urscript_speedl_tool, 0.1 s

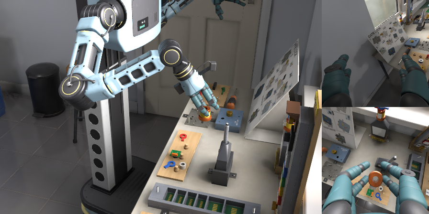R 150 605 1033, 56 83 3, 5 0 -100, 22, tips 19 -19 132, 19 19 131, -19 22 131, -19 -22 131. L 333 511 1782, 55 36 -76, -83 35 -43, 112, tips 19 66 131, 19 -66 131, -19 -66 131, -19 66 131. Base. Camera 834, 0 51 86, 100 0 0

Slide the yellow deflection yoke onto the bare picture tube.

speedl(in_tool([0.118, 0.126, 0.030, 0.00, 0.00, 0.00]), a=5) # right
rq_move(205) # right
set_thumb([0.000, 0.000, 0.000]) # right
set_index([0.000, 0.000, 0.000]) # right
set_middle([0.000, -0.011, -0.002]) # right
set_ring([0.000, 0.011, -0.002]) # right
speedl(in_tool([0.000, 0.000, 0.000, 0.00, 0.00, 0.00]), a=5) # left
rq_move(0) # left
set_thumb([0.000, 0.000, 0.000]) # left
set_index([0.000, 0.000, 0.000]) # left
set_middle([0.000, 0.000, 0.000]) # left
set_ring([0.000, 0.000, 0.000]) # left
set_base([0.000, 0.000, 0.00])
